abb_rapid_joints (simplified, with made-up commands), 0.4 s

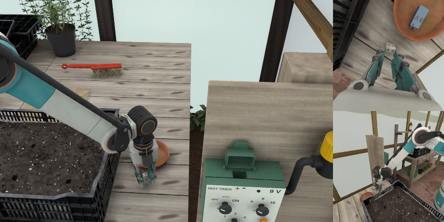R joints 0 65 143 0 90 105, 741 -2 57, 0 -1 -100, 97 -26 0, 26. Torso joints 87. Camera 385 -658 928, 44 65 -62, 83 -56 -1
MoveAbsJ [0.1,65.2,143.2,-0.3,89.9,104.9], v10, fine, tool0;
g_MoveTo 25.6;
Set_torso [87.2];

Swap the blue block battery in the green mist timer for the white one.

MoveAbsJ [4.1,65.3,145.3,6.5,88.8,100.8], v80, fine, tool0;
g_MoveTo 24.7;
